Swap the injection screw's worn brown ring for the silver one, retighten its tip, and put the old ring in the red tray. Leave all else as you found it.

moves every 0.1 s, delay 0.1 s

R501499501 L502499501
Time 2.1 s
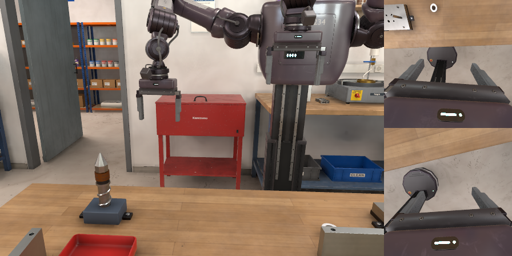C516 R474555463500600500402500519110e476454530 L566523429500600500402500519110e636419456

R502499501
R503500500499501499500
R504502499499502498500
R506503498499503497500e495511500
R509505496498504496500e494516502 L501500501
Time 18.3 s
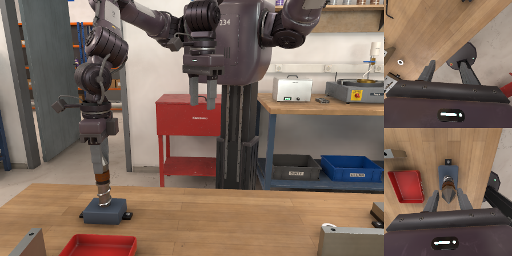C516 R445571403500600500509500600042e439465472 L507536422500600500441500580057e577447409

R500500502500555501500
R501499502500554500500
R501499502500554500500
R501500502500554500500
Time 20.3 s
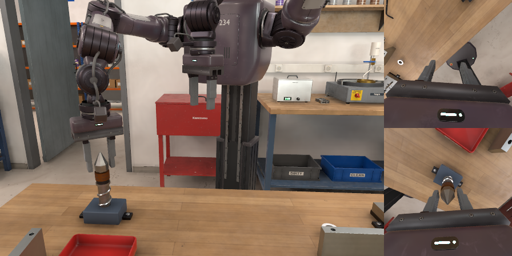C516 R444571404500600500409500458042e433478473 L507536423500600500441500581057e577446409

R500500502500554501500e504496497
R501499501499554500500
R501499502499555500500e499509500
R500500502500555500500
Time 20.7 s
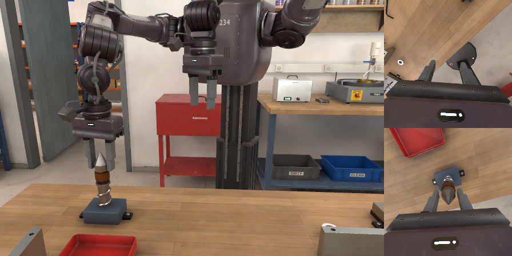C516 R445571404500600500413500549042e432479474 L507536422500600500441500580057e577446409

R500500502500544500500
R501499502500522500500
R501499502
hold
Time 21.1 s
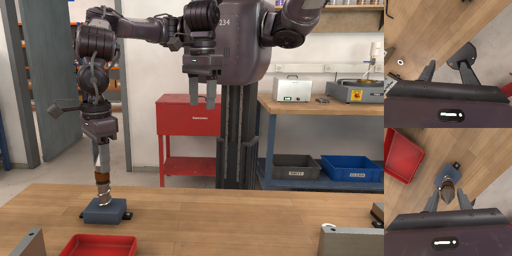C516 R444571404500600500439500580042e432482474 L507536422500600500441500580057e577446409

R501499501500499500460
R500499501500500500460
R500499501500500500460
hold
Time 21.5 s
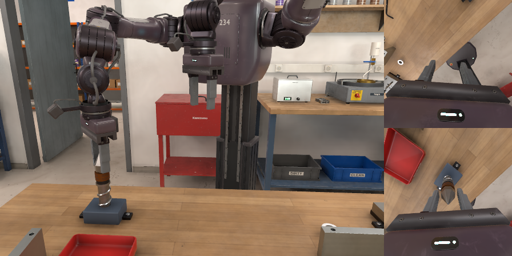C516 R444571404500600501439499579042e432482474 L507536422500600500441500580057e577446409

hold
hold
hold
R501499502500500500467
hold
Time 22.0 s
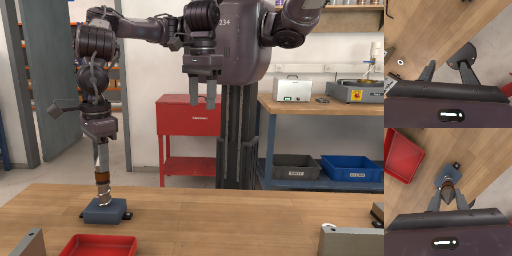C516 R444571404500600501439499579032e432482474 L507536422500600500441500580057e577446409

hold
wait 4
R501499502500477500500
R501499502500453500500e503490498
R501499502500446499500
